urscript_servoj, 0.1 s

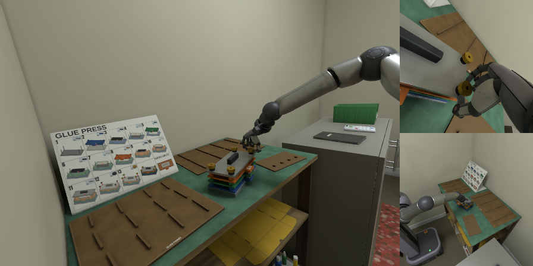R joints 137 30 28 94 -84 -37 63, 599 -171 88, 0 1 -100, 99 -13 0, 20, tips 12 16 90, 15 62 92, 6 36 58, -9 34 53. Torso joints 629. Base. Camera 155 427 366, 77 -59 -24, -62 -78 -10
servoj([2.3913, 0.5151, 0.4835, 1.6379, -1.4661, -0.6373, 1.1072])
rq_move(191)
set_thumb([0.012, 0.016, 0.090])
set_index([0.015, 0.062, 0.092])
set_middle([0.006, 0.036, 0.058])
set_ring([-0.009, 0.034, 0.053])
set_torso([0.629])
set_base([0.000, 0.000, 0.0000])

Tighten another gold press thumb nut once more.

servoj([2.3956, 0.5163, 0.4874, 1.6356, -1.4579, -0.6435, 1.0980])
set_thumb([0.012, 0.017, 0.090])
set_index([0.014, 0.062, 0.092])
set_middle([0.006, 0.037, 0.061])
set_ring([-0.009, 0.034, 0.054])
set_base([0.000, 0.000, 0.0003])
